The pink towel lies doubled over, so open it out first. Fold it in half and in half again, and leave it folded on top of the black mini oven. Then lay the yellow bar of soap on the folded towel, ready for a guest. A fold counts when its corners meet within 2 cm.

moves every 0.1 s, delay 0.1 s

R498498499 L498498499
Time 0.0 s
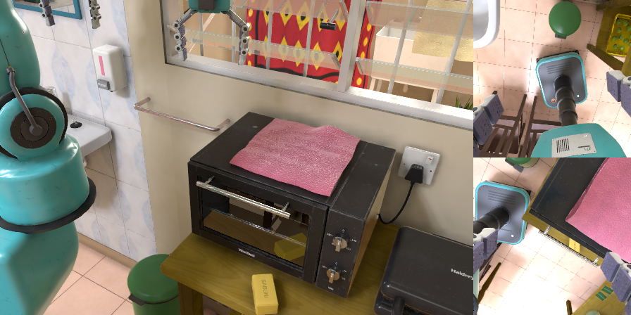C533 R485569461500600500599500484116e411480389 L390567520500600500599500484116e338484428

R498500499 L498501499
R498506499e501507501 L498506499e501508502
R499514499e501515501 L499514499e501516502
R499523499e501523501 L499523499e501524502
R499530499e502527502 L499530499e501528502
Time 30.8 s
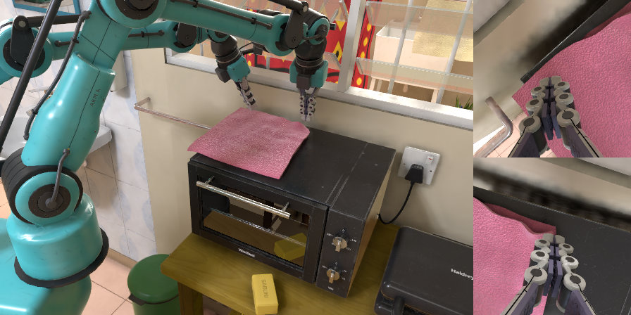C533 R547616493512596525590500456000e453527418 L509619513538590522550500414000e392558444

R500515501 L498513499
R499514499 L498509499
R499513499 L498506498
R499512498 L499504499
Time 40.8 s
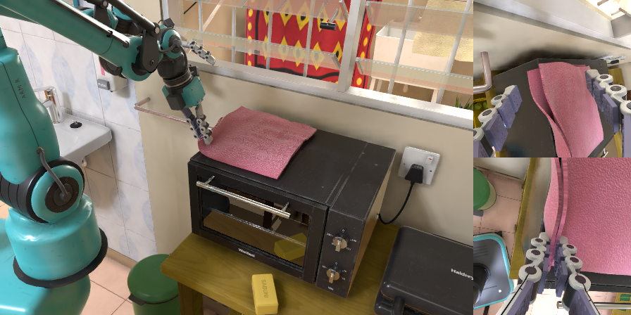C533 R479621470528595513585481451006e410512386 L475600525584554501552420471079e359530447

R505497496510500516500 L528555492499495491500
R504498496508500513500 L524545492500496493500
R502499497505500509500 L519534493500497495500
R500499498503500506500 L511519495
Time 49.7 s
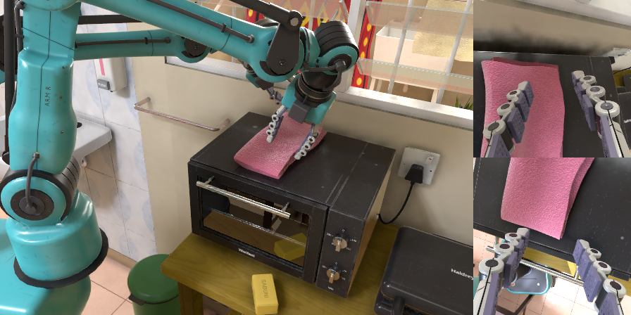C533 R525604434482591538584534457056e436515394 L538603485566572523574444463050e395554432

hold
hold
hold
R499498500
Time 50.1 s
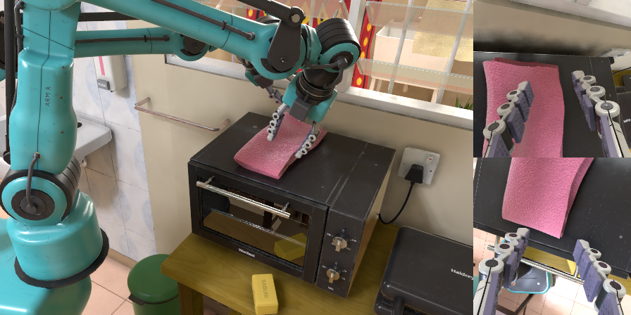C533 R525603434482591538584534457056e435515394 L537603485566572522574444463050e395553432

R506499504501497497500
R516500510502494494505
R528502519503489490500
R537504526504485488509
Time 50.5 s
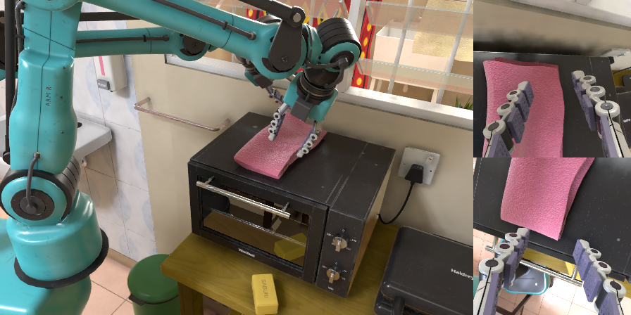C533 R527603435483591538585533460056e436515395 L537603485566572523574444463050e395553432

R542506531506482486500
R544507535507481485504
R543508537509481484500
R542509539510482485504
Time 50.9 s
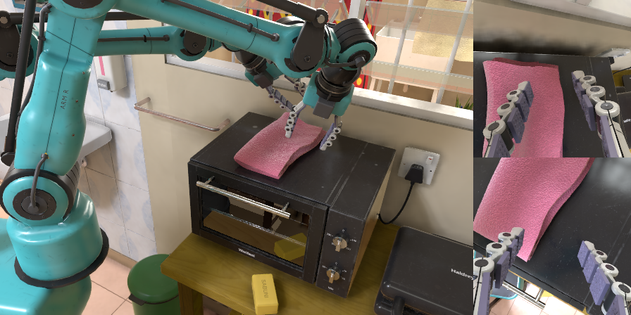C533 R540605444488591540595522477069e446519398 L537603485566572523574444463050e395553432

R541511541512482485500
R540512543513482486505
R539514545514482487500
R538516547515482488504
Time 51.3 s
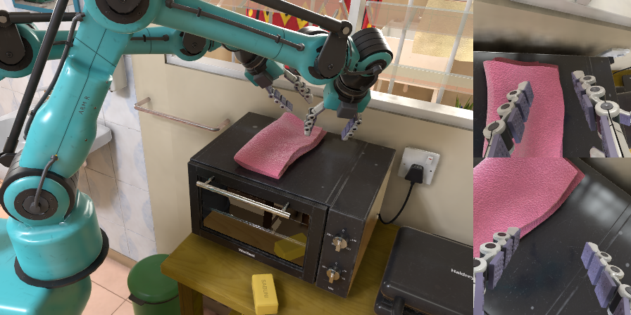C533 R553609457493587549600508499078e457525402 L537603485566572523574444463050e395553432

R535518548515483490500
R532518547515484491500
R526516540514487493500
R519512531511490495500
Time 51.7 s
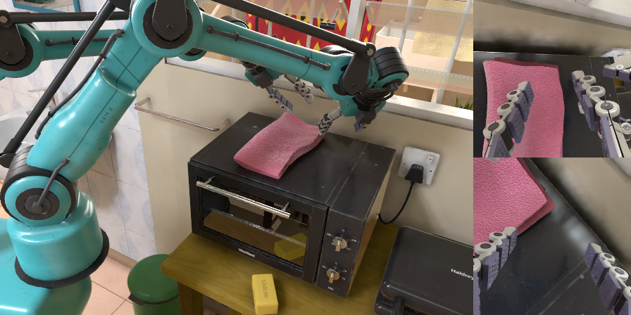C533 R565615472492580560598496518082e471535406 L537603485566572523574444463050e394553432

R511507519508494497500
hold
hold
hold
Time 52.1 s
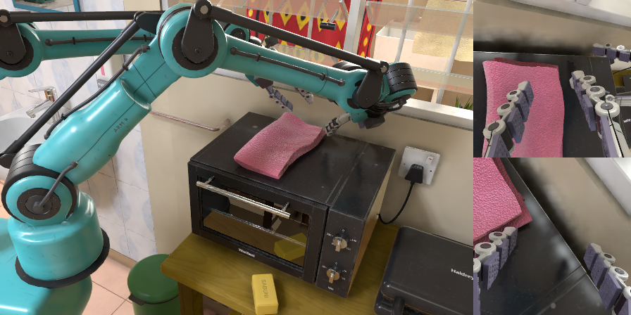C533 R570618480489574567596490527082e478543409 L537603485566572523574444463050e394552432

hold
hold
R498498497497497500500 L489494499500500502500
R497497495495494499494 L478488499501501504500
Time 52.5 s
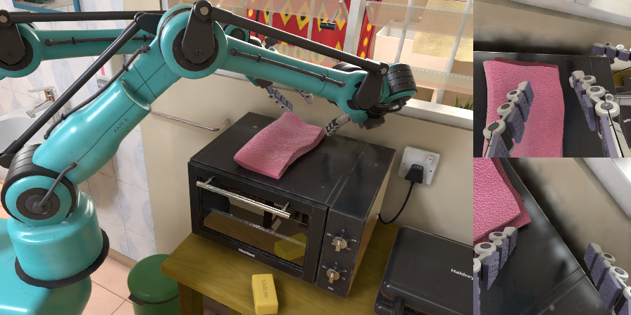C533 R571619481490573567596489527082e478543409 L537603485566572523574444463050e394552432

R495496493491489499500 L461480500501501507500
R493496491488486498490 L449476500501502509500
R491497490486484497500 L439476499501502511500
R491497490485483496495 L433481499501502512500
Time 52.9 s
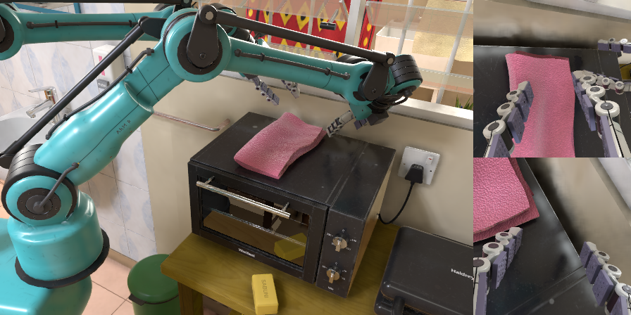C533 R570618479484578560593491536072e479545410 L528598486562575523576448461050e389544431

R490498490484483495500 L430487499501502513500
R490497492484483495496 L428492499501502513500
R489498493484484494500 L427495499502502514500
R489498494484484493496 L426497499502502514500
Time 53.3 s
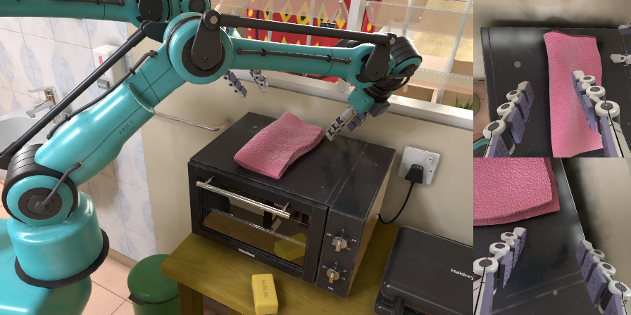C533 R567618476478589540583495556063e480547414 L505594486551583522582460459050e376532428

R488498495484484491500 L426497499503502514500
R487498496485485490497 L426498499503502514500
R487498498486486489500 L427498499503502514500
R487499498487487488497 L426498499503502514500
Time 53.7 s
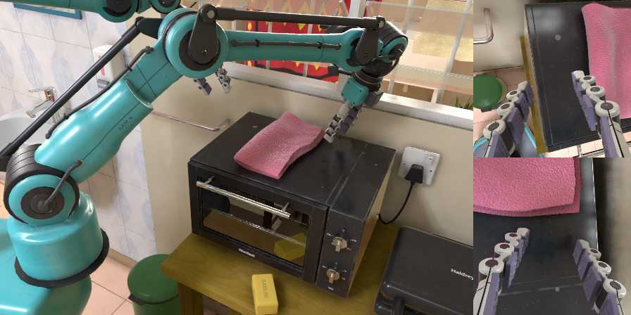C533 R564618475481596521572499569056e478546418 L482593486540589524586473456050e363523424

R489500499488487487500 L427498499503502514500
R490502499488487487500 L427498499504502514500
R492506499488488486500 L429498499504502513500
R494511500489488485497 L434498499504502512500
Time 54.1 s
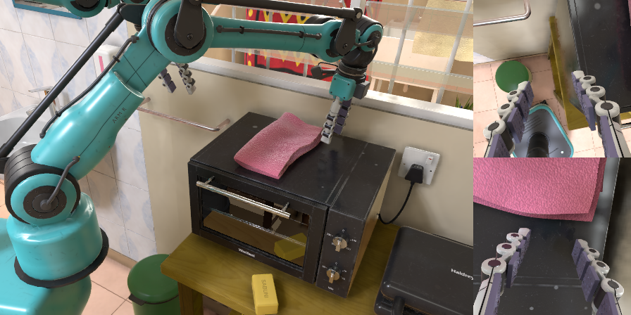C533 R560619475493600506561500579053e471541421 L460593486528592526587487453050e351517419

R494513501490489484500 L445498499504502510500
R494513503491490485500 L458499498503502508500
R491509505494493489500 L474499499502501506500
R489505506
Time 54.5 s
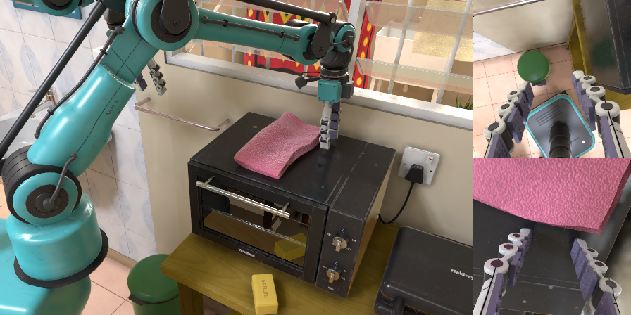C533 R559624475509599495551500586050e465537423 L443593486519594529587498451050e341514414

R488501506
R487499506
R487498506
R486497506 L498498498
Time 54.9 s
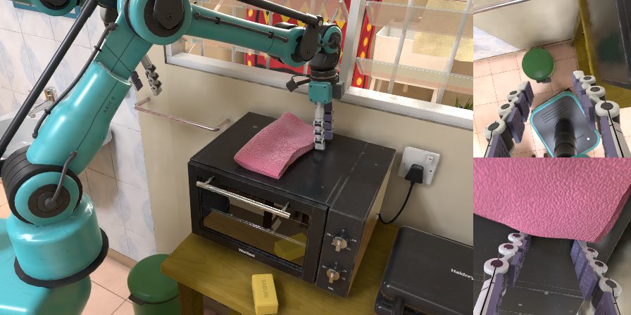C533 R556625478513599494549499587050e462535424 L442593486517594530587500451050e340514414

R486497506
R488497505
R498497499
R510496493500500501503
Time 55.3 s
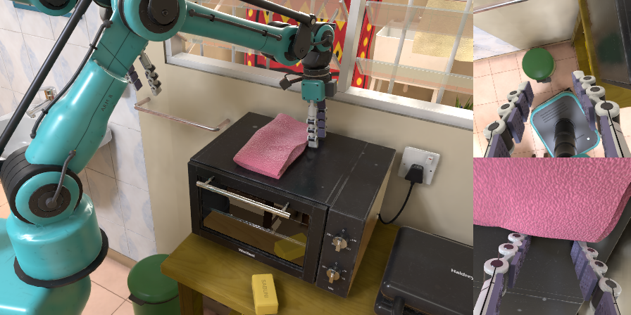C533 R552625480513599494549499587050e460533424 L441593486517594530587500451050e340514413

R520494490502503503500
R525493492505506506510
R521492497508510509500
R514492502512512511507
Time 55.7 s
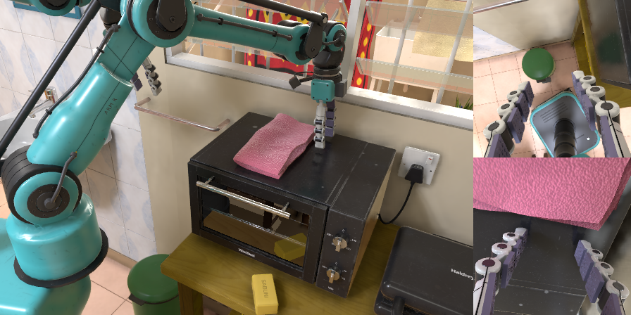C533 R558623478508600496553499585060e463536424 L442593486517594530587500451050e340514413

R508492506514514512500
R506491507515515512507
R507492506516516512500
R508492504516516512507
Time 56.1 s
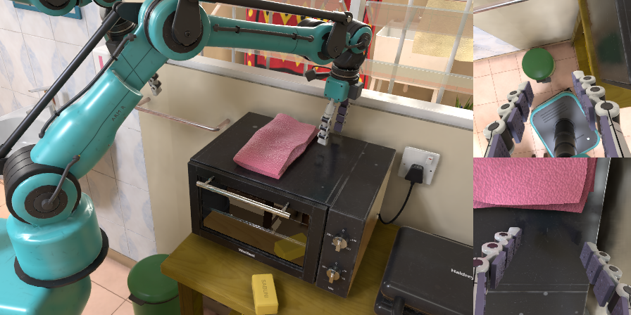C533 R561622480496599510565495576074e470541423 L442593486517594530587500451050e340514413

R509493504517516511500
R509493503517516511507
R508493503518517510500
R506493503518517509506
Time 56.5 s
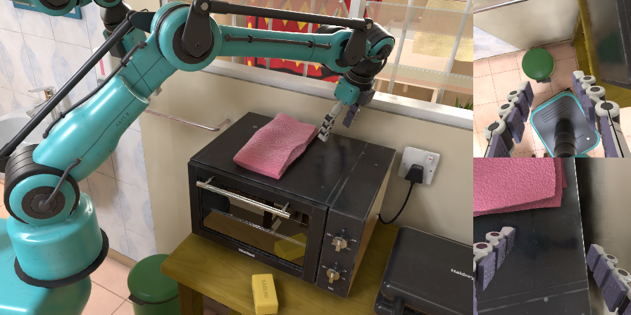C533 R564620481487595529578492562087e475544419 L442593486517594530587500451050e340514413

R506493503518517508500
R505494504517515507503
R504495503514513505500
R502496503511510504500
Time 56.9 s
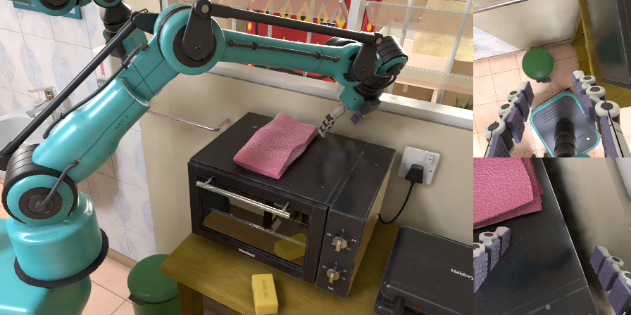C533 R567619483486586548589489545095e477544415 L442593486517594530587500451050e340514413

hold
R499497500504503501500
hold
hold
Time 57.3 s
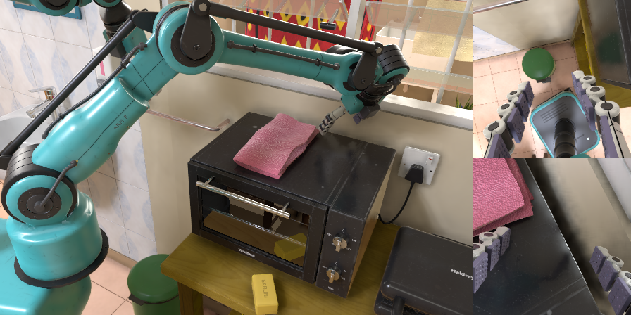C533 R567618483488582556592488538095e476543413 L442593486517594530587500451050e340514413

hold
R498498499498504500495
R498498499496508499486
R496497499494514498500
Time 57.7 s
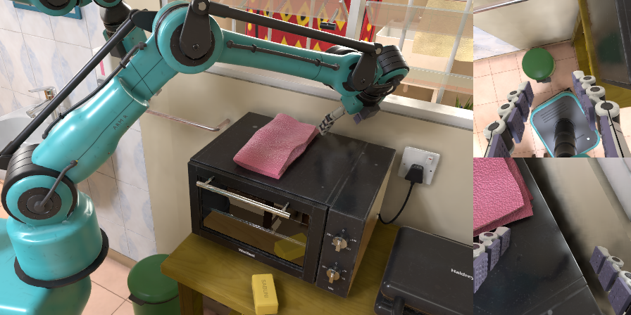C533 R567618483488582556592488537095e476543413 L442593486517594530587500451050e340514413

R496497499492518498477
R495497499491522498500
R495497499490523498489
R495498500490524499500
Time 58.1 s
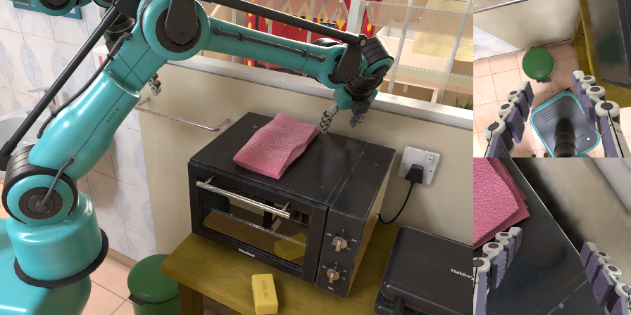C533 R566618483500587549598489519069e471537413 L441593486517594530587500451050e340514413

R495498500489524500488
R495498500489524501500
R495497500489523501487
R494498501490523501500
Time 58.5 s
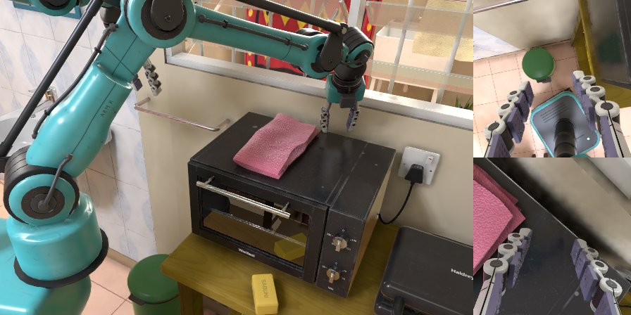C533 R565618483510591539599490497051e465533415 L442593486517594530587500451050e340514413

R494498501490523502483
R493498501491523503500
R491499501491523504479
R488502503493519503500
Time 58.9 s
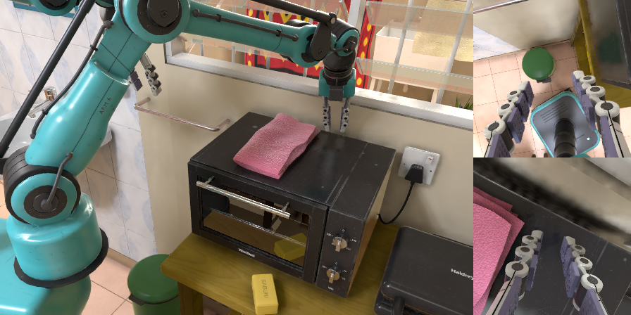C533 R564618484516595525596491473024e462532418 L442593486517594530587500451050e340514413

R485507504495514502487
R485513504497507501500
R486516505
R488513506499501501500
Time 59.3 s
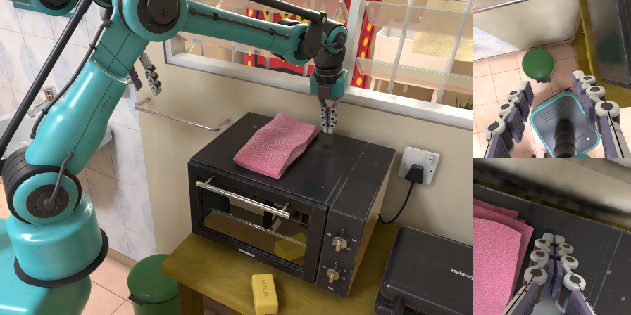C533 R560621485517597516590491457000e461532420 L442593486517594530587500451050e340514413

R488507508
R487502509
R486499509
R486498508
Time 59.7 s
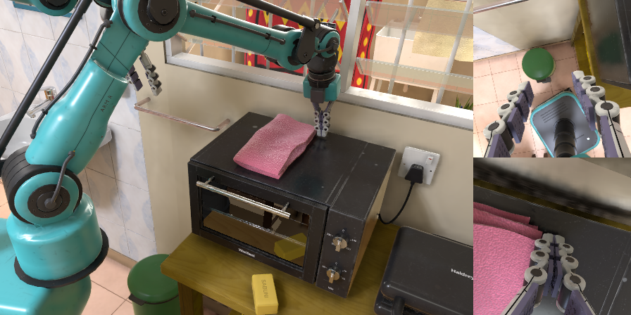C533 R556625488517597515590491457000e461533422 L442593486517594530587500451050e340514413

R488497507
R499497501
R510495494501499500510
R519493490502495499500
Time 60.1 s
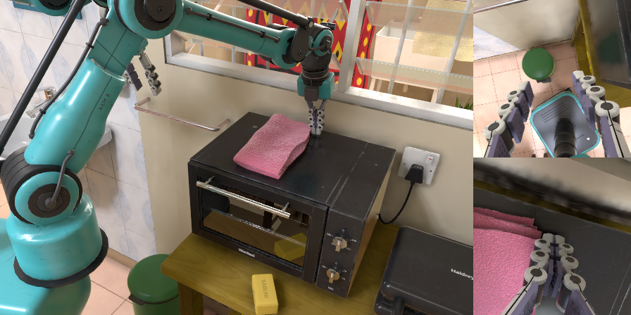C533 R554624490517597515590491457000e459532422 L441593486517594530587500451050e340514413

R522491490504491498524
R518490492506485496500
R514491494508481495517
R509491495510478495500
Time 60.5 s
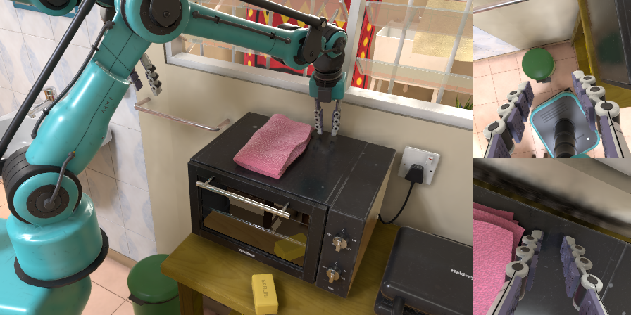C533 R561622487517596521594491466027e462533421 L442593486517594530587500451050e340514413

R506492496510477496519
R504492496511476497500
R503493496511476498520
R502493497511476498500
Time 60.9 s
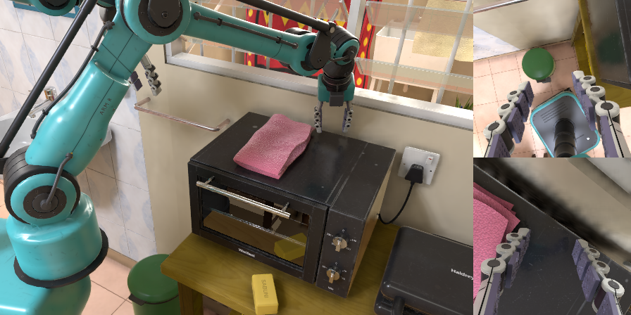C533 R563621486514593535599490489057e463532417 L442593486517594530587500451050e340514413

R502493497511476499519
R502493497511477500500
R501494497511478501509
R501495497509482501500
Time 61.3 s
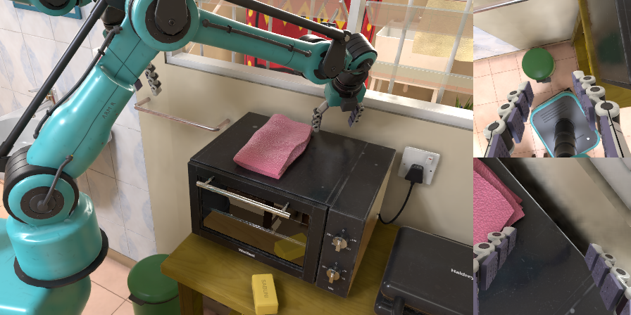C533 R564619486503588548598489514087e467534415 L442593486517594530587500451050e340514414

R500495498507486501500
R499496499504491500500
hold
R498498499501498500500
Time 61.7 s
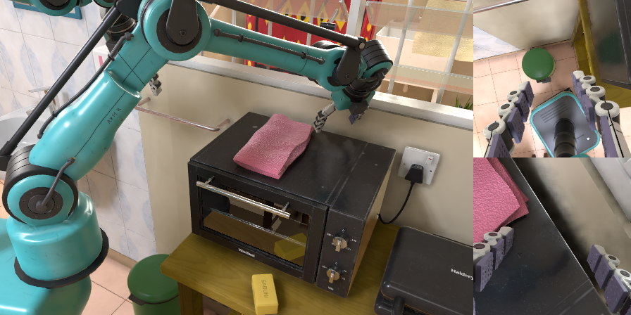C533 R565618485495584554595488528089e471538413 L442593486517594530587500451050e340514413

hold
hold
hold
R498497499499503500495 L508500502501504499497
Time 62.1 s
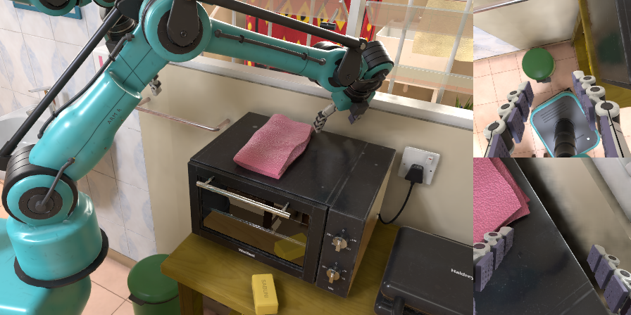C533 R564618485494584554595488529089e472538413 L442593486517594530587500451050e340514413

R496497500498505499486 L518502506501509499500
R494497500496509499500 L532506511502515498492
R493498501494512499484 L542509515503520498487
R492498501493514499500 L549511518504523497500
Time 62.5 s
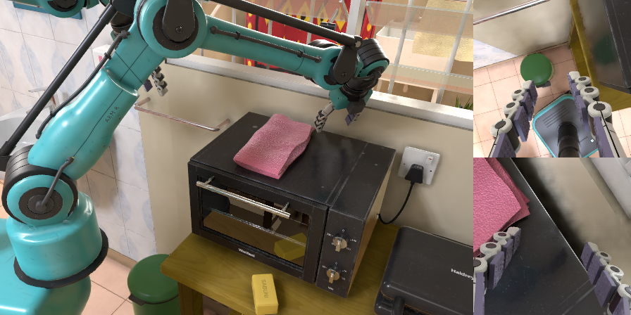C533 R564618485498585552597488523072e470537413 L448595488521593529582500442037e343514415

R492498500493516499488 L553513518504525496494
R492498500493516499500 L554514519504525496500
R491498500493517500487 L554516518503525495493
R492498501492517500500 L554517519503525495500
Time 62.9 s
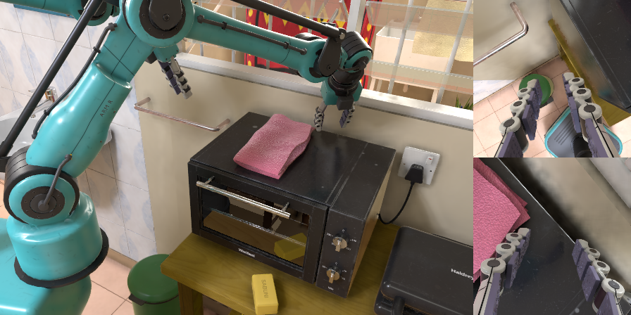C533 R562618486507589545599488507051e465532414 L465599494531592526564500423025e354519422

R491498501492518501486 L555518519503526495493
R492498501492518501500 L554519520503526495500
R491498501492519502486 L554521520502526495495
R492500501491519502500 L554523520502525494500
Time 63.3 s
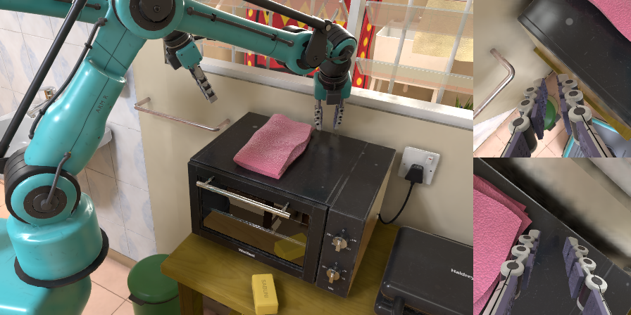C533 R559618487514592535599489489027e460530415 L482606500541589518540500408011e366526431

R491501501491520503488 L554525519502525494497
R492502501491519503500 L553527519501525494500
R492502500492519504492 L550527518501524495495
R493502500494516503500 L541523515501520495500
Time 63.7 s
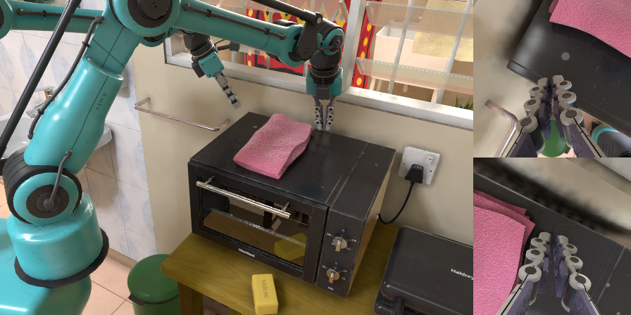C533 R557619487517596523595490469003e458530418 L500614507549587507514500401000e379540441

R494501500495513503500 L531517511500515496500
L518510505500509497500
hold
hold
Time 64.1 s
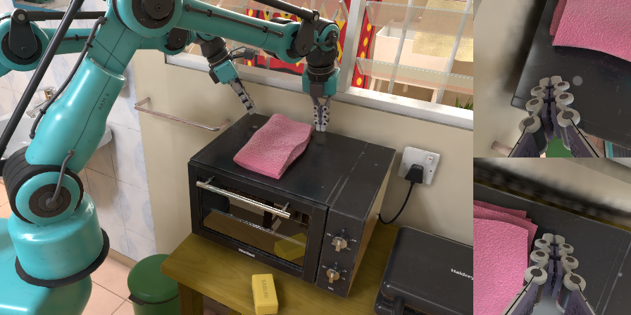C533 R556620488517597516590491457000e458530420 L510620510552585499498500400000e388556449

L499498499
hold
hold
R498502499 L505503497500500499500
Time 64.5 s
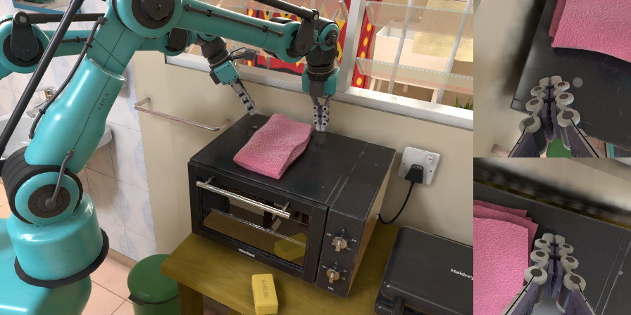C533 R556620487517597515590491457000e458531421 L510620510553585498497500400000e388557449

R496506498 L511508493500500498500
R495509497 L516512489500500497500
R495509497 L518512488500500497500
R494506499 L517508488501500496500
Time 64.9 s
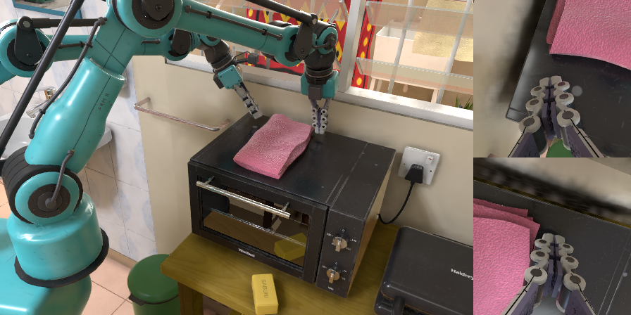C533 R555623487517597515590491457000e459531421 L514623509555584498497500400000e390559449

R493502503 L514503489500500495500
R492499506 L510500492
R490498509 L506498494500500497500
R490498511 L504498496
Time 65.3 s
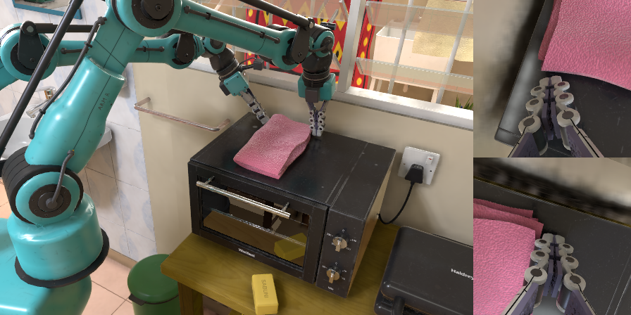C533 R553624488517597515590491457000e458531421 L518625506558581498497500400000e391561448

R490498512
R490498511 L501498498
R492497509 L499497499
R500496502 L492494503
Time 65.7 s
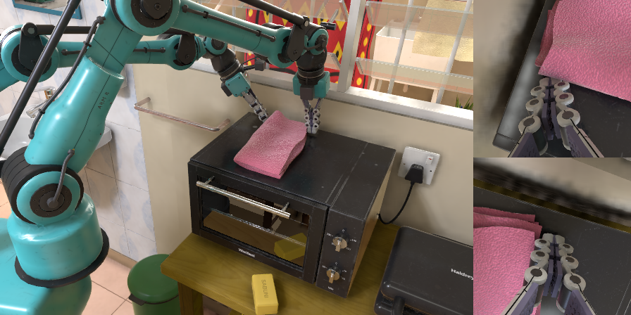C533 R551624492517597515590491457000e457531422 L520625505559581498497500400000e392562448

R510495495500500500510 L483488507
R519494490501497499508 L472482507500498500500
R522492490503493498519 L465476503500496501510
R520491491506488497500 L458472494500490503509
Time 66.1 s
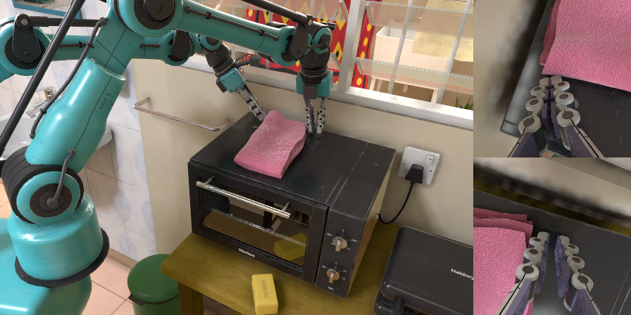C533 R553624492517597515590491457010e458531423 L516623507559581499498500400000e390558448

R516491492508483496526 L455469486500484504513
R511492494509480496500 L455469480499480505500
R508492494510479496520 L458471477499477506510
R506493496510478496500 L459474477499477506500
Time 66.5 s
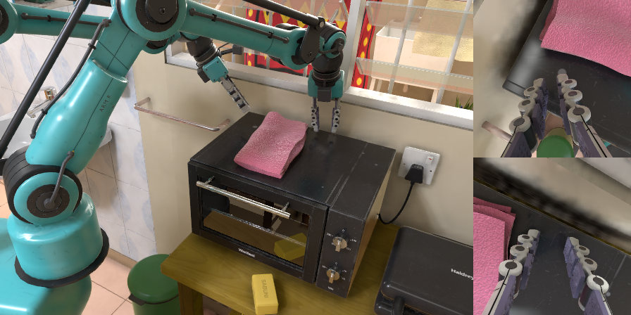C533 R559621489516595526596491474035e460532420 L502613504555583508514500401016e380541442

R505494496511478497516 L458476479498476506506
R504494496511478498500 L454477479498477506500
R502494496511479499516 L450478481497476506506
R501494496511479499500 L446478482497477506500
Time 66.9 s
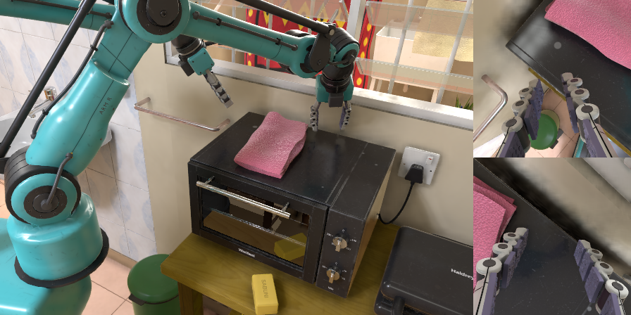C533 R561620488511591540599490497062e462532416 L488606497546587519539500408027e370529432

R501494496511479500515 L445478483497477506506
R501495496510479500500 L443479484497477506500
R501495497509480501507 L442480484496476505506
R501496497508483501500 L440482485496476505500
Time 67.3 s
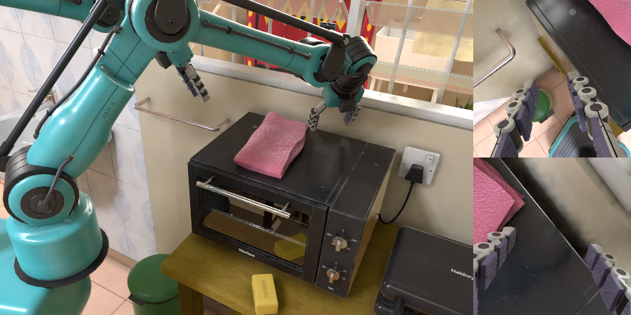C533 R562619487500586551598489518087e467534414 L471600492535590526560500420039e359521424

R500496498506487501500 L439483485496476505506
L440485487496477504500
L443487488496479504500
R498498499501499500500 L452490491496483503500
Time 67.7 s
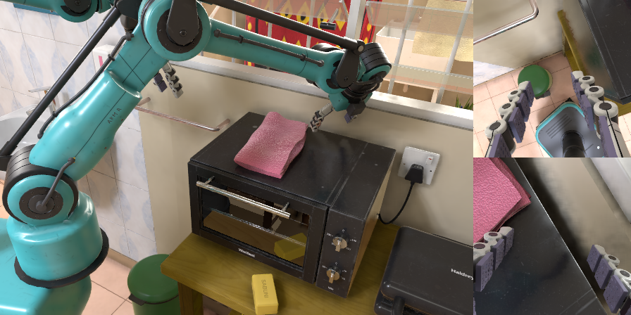C533 R562618487492582556594488531089e471538413 L453595488524592530579500438048e347516418

L463493493497487503500
R499498499 L477496495498492502500
L488497497499496501503
hold
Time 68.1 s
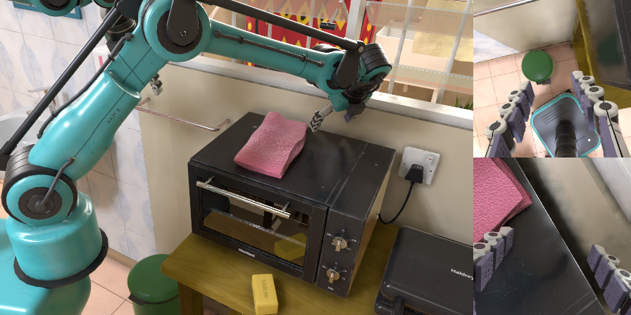C533 R562618487492582557594488531089e471538413 L442593486518594530586500450048e340514414

hold
hold
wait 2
R493493490499500500500
R487487480498501500500
